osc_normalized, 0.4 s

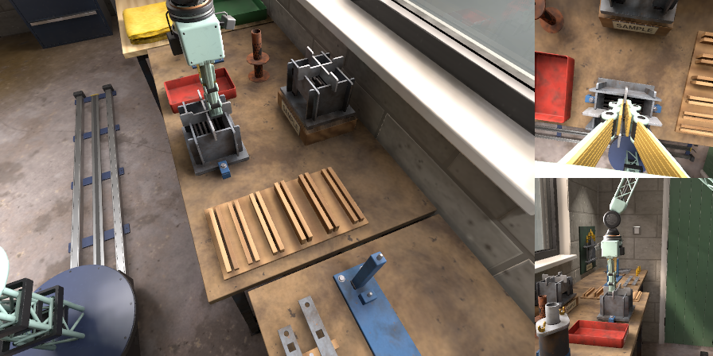R 751 171 943, 0 1 -100, 0 -100 -1, 4. Camera 679 -438 1429, 19 55 -81, 93 -37 -3

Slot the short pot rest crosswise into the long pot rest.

[-0.001, 0.000, 0.005, 0.000, 0.000, 0.000, 0.75]
